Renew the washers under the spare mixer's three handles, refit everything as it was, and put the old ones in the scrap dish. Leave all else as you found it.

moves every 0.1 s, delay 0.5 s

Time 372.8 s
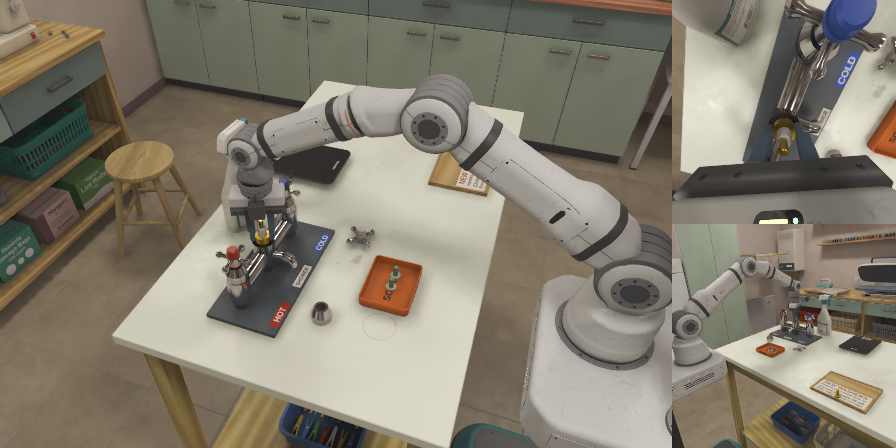C541 R459699465500600500600500505030e538605432

R500500500500540500500
R500500500500550500500
R500500500500555500500
R500500500500556500500
R500500500500555500500
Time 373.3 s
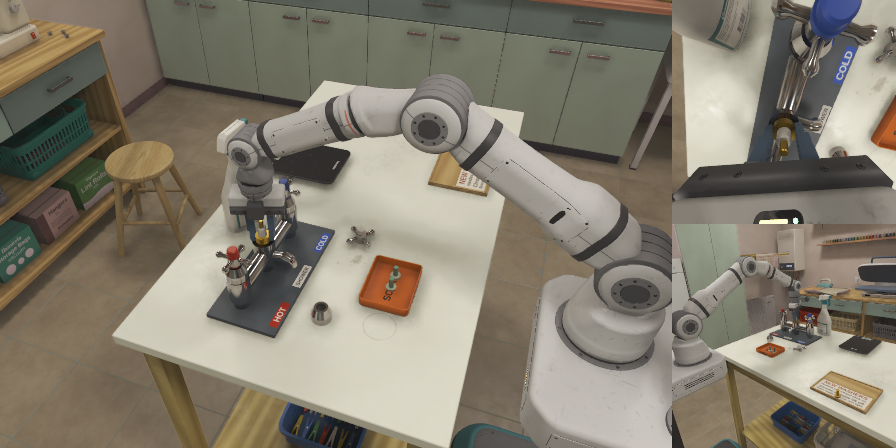C541 R459699465500600500600500493030e538605432

R500500500500555500500
R500500500500556501500
R500500500500556501500
R500500500500556501500
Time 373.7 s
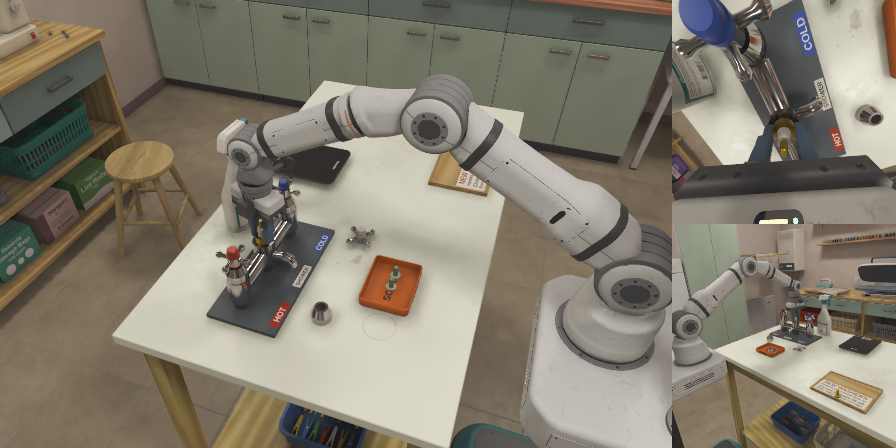C541 R459699465500600500571500430030e538605432

R500500500500556501500
R500500500500555501500
R500500500500555501500
R500500500500556501500
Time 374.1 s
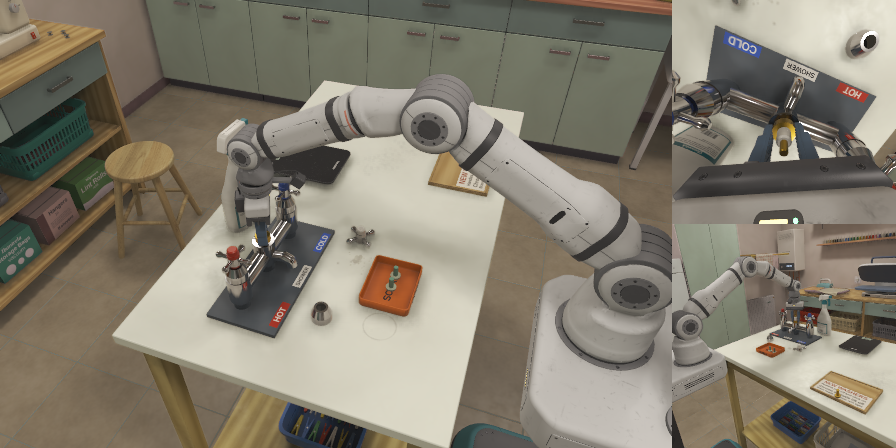C541 R459699465501600500500500400030e538605432

R500500500500556501500
R500500500500556501500
R500500500500556501500
R500500500500556501500
